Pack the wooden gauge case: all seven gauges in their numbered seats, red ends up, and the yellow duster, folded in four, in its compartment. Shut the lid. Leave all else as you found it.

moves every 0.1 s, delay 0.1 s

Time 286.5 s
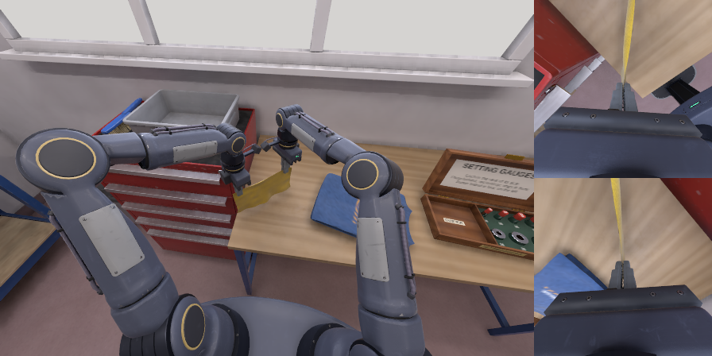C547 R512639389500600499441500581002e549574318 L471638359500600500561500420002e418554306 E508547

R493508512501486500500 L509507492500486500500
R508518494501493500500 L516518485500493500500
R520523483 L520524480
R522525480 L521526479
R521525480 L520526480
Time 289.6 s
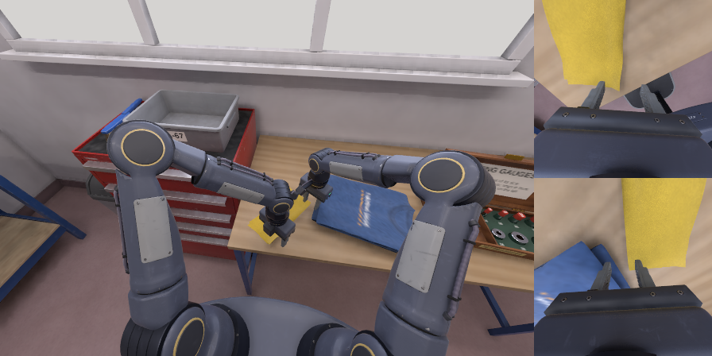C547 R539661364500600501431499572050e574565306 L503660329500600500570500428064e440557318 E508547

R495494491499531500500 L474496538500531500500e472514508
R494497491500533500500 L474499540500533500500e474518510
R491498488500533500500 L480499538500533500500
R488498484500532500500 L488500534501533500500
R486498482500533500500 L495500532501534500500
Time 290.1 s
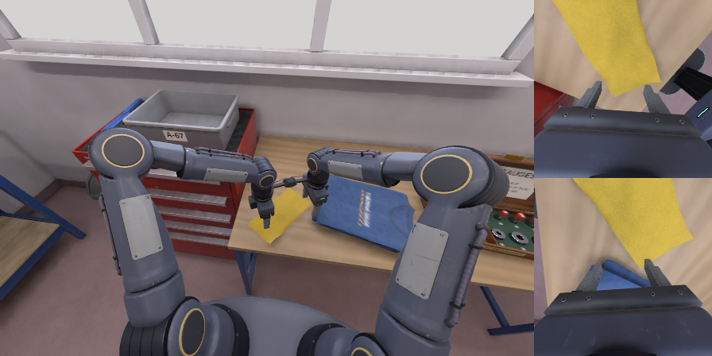C547 R536658359500600500480500598076e570559302 L492658349500600500521500402076e428563320 E508547

R484499482500533500500 L500500530501534500500
R482501485500533500500 L505502527501533501500
R479503487500533500500 L508504525500533501500e506523518
R476505491500532500500 L510505520500532500500e507523517
R474507494500532500500 L511506517501531500500e507520514
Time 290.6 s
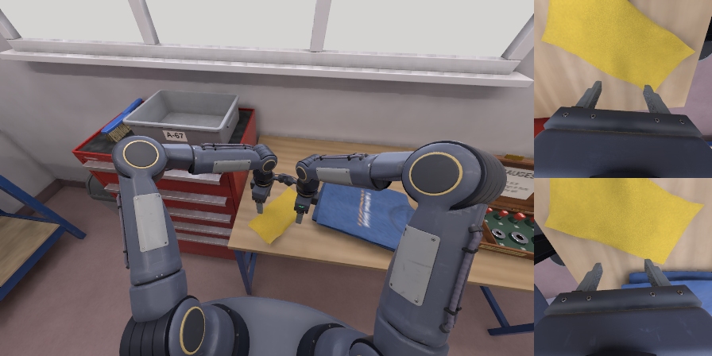C547 R526659351500600501538499592076e562554299 L493659364500600499462499408076e428573328 E508547

R476506496500527500500 L511505513501527500500
R482505497500520500500 L509504509501521500500
R490502498500511501500 L506502505500512500500
R497501498500505501500
hold
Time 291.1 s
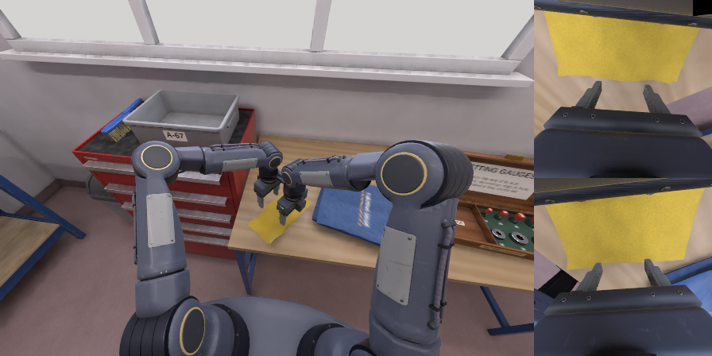C547 R517662350500600500570500572076e552554300 L497662369500600500431500428076e432580333 E508547

R500499499
hold
R500503500 L501504499
R501509501 L502509499
R502513502 L504514498
R502514502 L505515498
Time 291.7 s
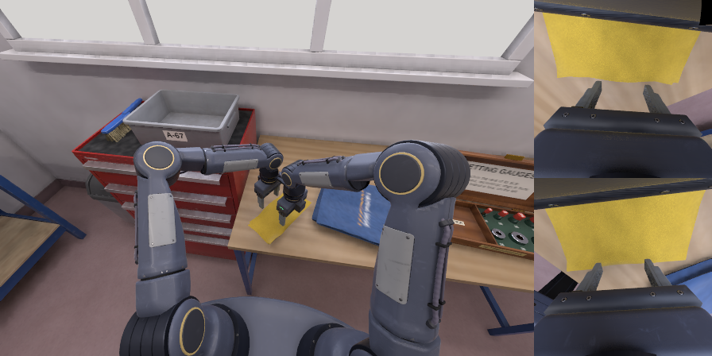C547 R517664350500600500570500572076e552554301 L498664369500600500431500428076e432581334 E508547

R502513501 L503514498
R501511500 L502511499
R501509500 L501509499
R501508499500500500460 L500508499501500500460
R500506499500500500460 L500507499501500500460
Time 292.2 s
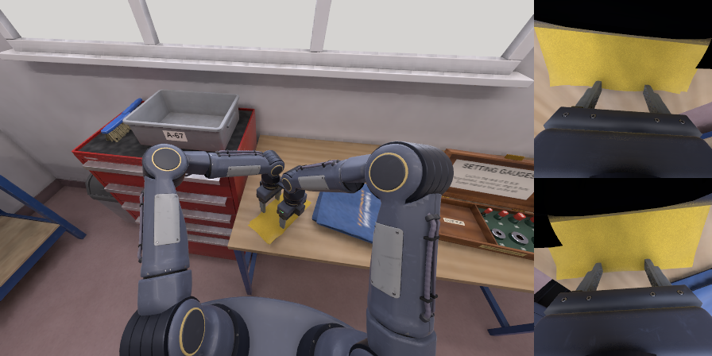C547 R518671351500600500570500572076e551558305 L499671369500600500431500428076e434584336 E508547

R500503499500500500490 L500504499500500500490
R500503499500500500490 L500504499500500500490
R500503499500500500490 L500504499500500500490
R500503499500500500490 L500504499500500500490
R500503499500500500490 L500504499500500500490
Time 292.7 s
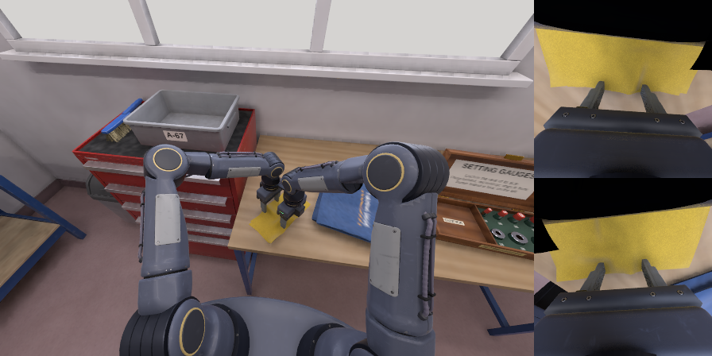C547 R518672352500600500570500572067e550558306 L499672369500600500431500428066e434585336 E508547

R501503499500500500490 L499504499500500500490
R501503499500500500490 L499504499500500500490
R501503499500500499490 L499504499500500500490
R501503499500500499490 L500504499500500500490
R500503498500500500490 L500504499500500500490
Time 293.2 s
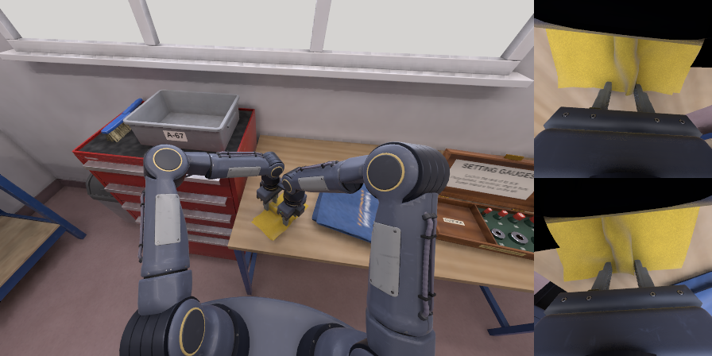C547 R518672352500600501570500572039e550558306 L499672369500600500431500428039e434585336 E508547

R501503499500500500490 L500504499500500500490
R501503499500500500490 L499504499500500500490
R501503499500500500490 L499504499500500500490
R501503498500500500490 L499504499500500500490
R501503498500500499491 L499504499500500501491
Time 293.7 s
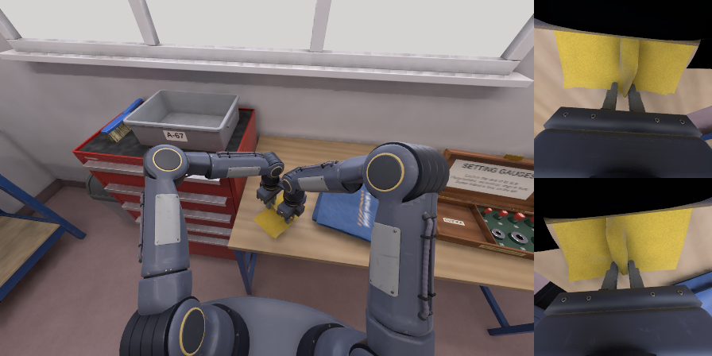C547 R518672352499600501570500572019e550558306 L499672369501600500431501428018e434585336 E508547

R501503498499500499495 L499504499500500501494
R501503499499500500495 L500504499500500500495
R501503499500500500500 L500504499
hold
R501502498
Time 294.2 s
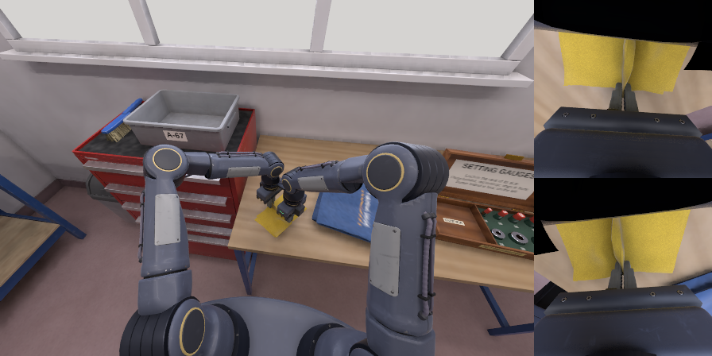C547 R518672352500600500570500572003e550558306 L499672369501600500431501428003e434585336 E508547

R501494498 L500495499
R501482498 L500483499
R501468498 L500468498e497488494
R500458498 L499458498
R501455494500496500500 L498455491500497500500
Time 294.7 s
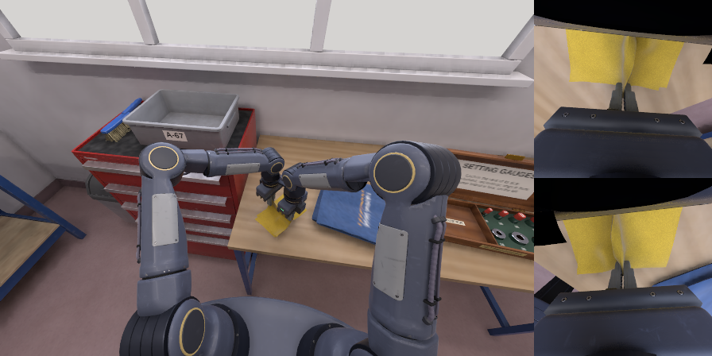C547 R518665351500600500570500572003e552555302 L499665369500600500431500428003e433582334 E508547

R503459487500491500500 L498458482500492501500
R505463479499486500500 L497463471500486501500
R505467475499482500500 L496468462500482500500
R505470472500480499500 L495470457500480500500e488472474
R505471472500479499500 L495470455500479500500e489473472
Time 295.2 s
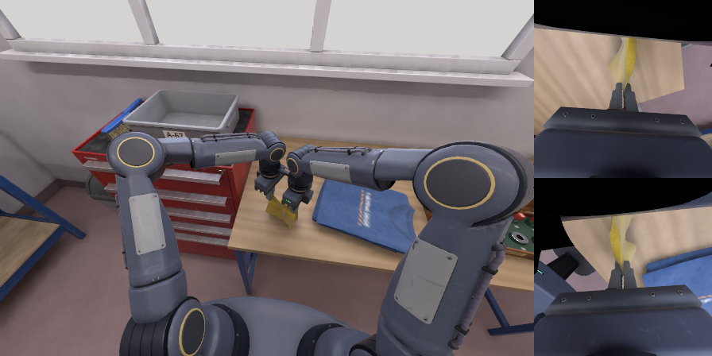C547 R519644344499600500555500584003e559546289 L498644358500600500445500417003e429567324 E508547

R505471473500480500500 L497472456499479500500
R504471474500480500500 L498472456499479500500
R503475476500482500500 L498475460499482500500
R502481481499486500500 L498481469500486500500
R501488489499492500500 L499488481499491500500
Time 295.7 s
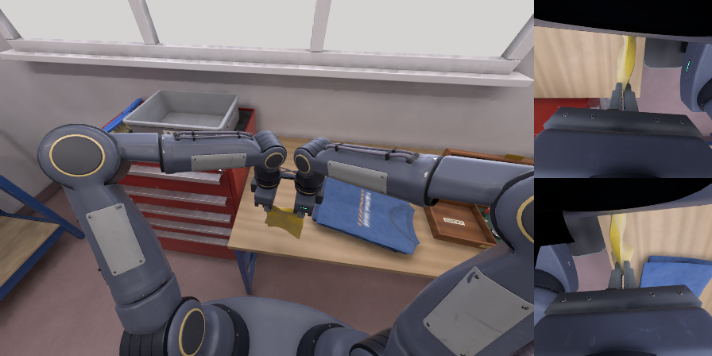C547 R521629331500600501521499598003e566540274 L496629336500600501478501402003e425552308 E508547

hold
hold
hold
hold
hold
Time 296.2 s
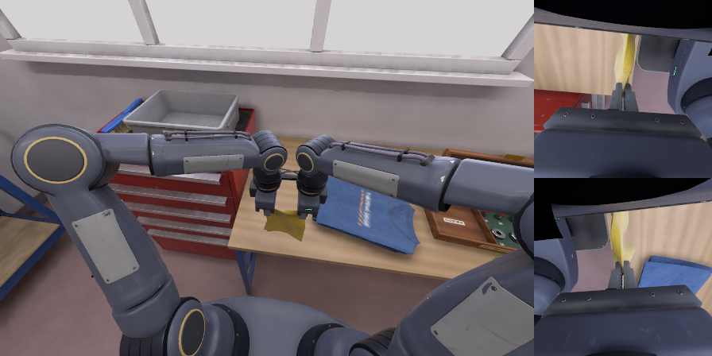C547 R521626328500600500514500599003e568539271 L496626331500600500486500401003e424550304 E508547

hold
hold
hold
hold
hold
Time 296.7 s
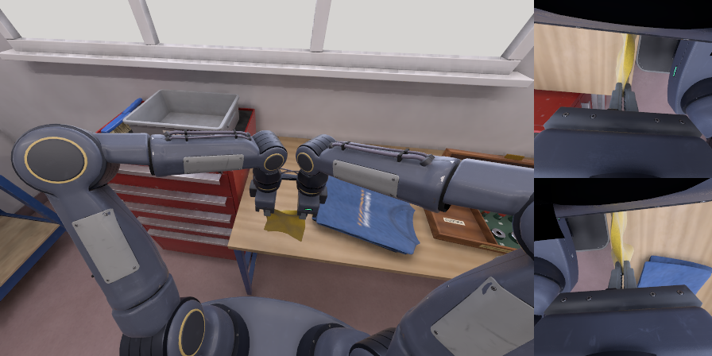C547 R521626328500600500514500599003e567539271 L496626331500600500486500401003e424550304 E508547

hold
hold
hold
hold
hold
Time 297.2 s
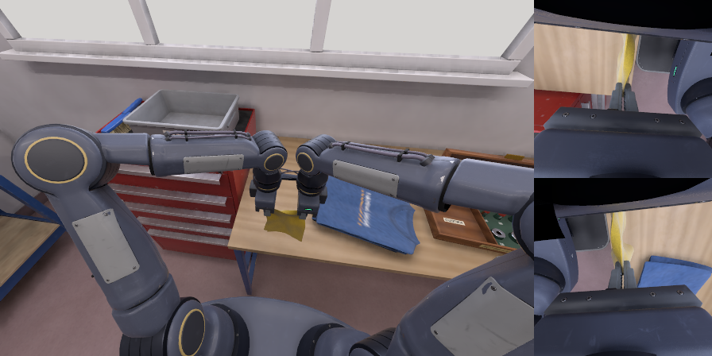C547 R521626328500600500514500599003e567539271 L496626331500600500486500401003e424550304 E508547

hold
hold
hold
hold
hold
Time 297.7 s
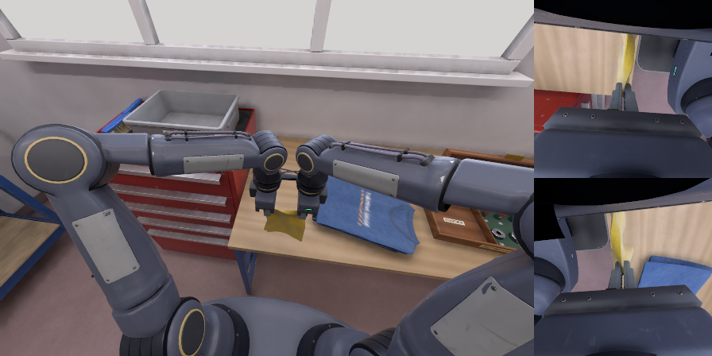C547 R521626328500600500514500599003e567539271 L496626331500600500486500401003e424550304 E508547

hold
hold
hold
B500498500
B500492500
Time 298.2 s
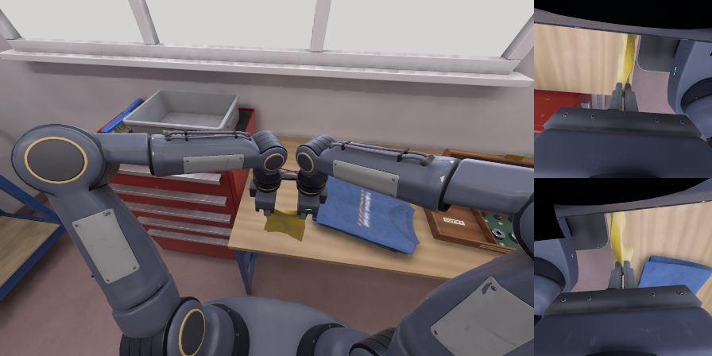C547 R521626328500600500514500599003e568539271 L496626331500600500486500401003e425550304 E508547

B500485500
B500478500
B500471500
B500465500
B500458500
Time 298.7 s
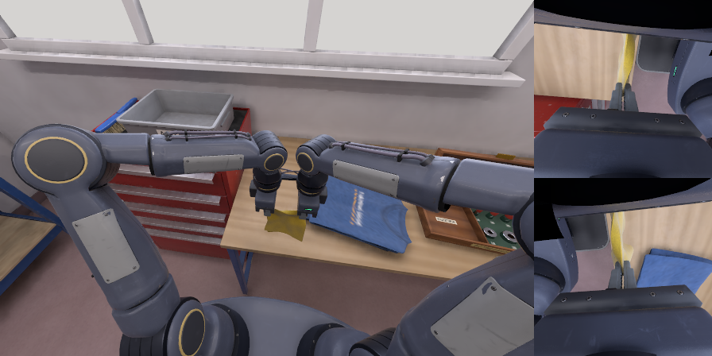C547 R522626328500600500514500599003e568539271 L496626331501600500486500401003e425550304 E508547

B500453500
B500448500
B500443500
B500439500
B500434500
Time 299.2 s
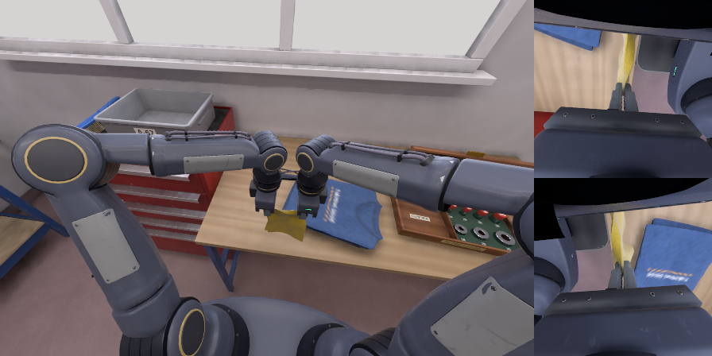C547 R522626328500600500514500599003e568539271 L496626331501600500486500401003e425550304 E508547

B499431500
B499428500
B500428500
B500426500
B500425501
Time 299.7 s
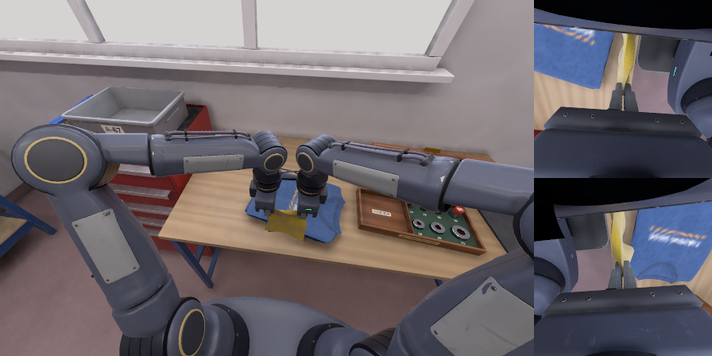C547 R521626328500600500514500599003e567539271 L496626331500600500486500401003e424550305 E508547

B500425501
B500427500
B500427500
B500429500
B500433500
